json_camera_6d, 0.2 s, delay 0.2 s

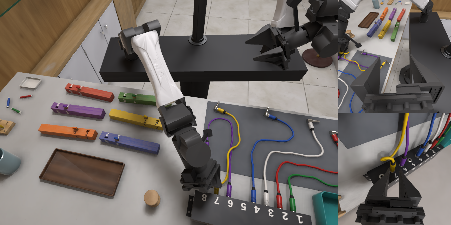R 136 210 558, 42 88 21, 74 -20 -65, 24. L 265 -201 602, -83 36 42, -11 -85 52, 75. Camera 641, -6 -54 -84
{"right": {"position": [0.136, 0.210, 0.558], "rotation": [0.531, -0.424, 0.734, 0.735, -0.200, -0.648], "gripper": 0.024}, "left": {"position": [0.265, -0.201, 0.602], "rotation": [-0.547, -0.383, -0.744, -0.108, -0.849, 0.517], "gripper": 0.075}}

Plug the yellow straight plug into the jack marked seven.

{"right": {"position": [0.114, 0.147, 0.530], "rotation": [0.515, -0.462, 0.722, 0.756, -0.150, -0.637], "gripper": 0.045}, "left": {"position": [0.265, -0.201, 0.602], "rotation": [-0.547, -0.383, -0.744, -0.108, -0.849, 0.517], "gripper": 0.075}}
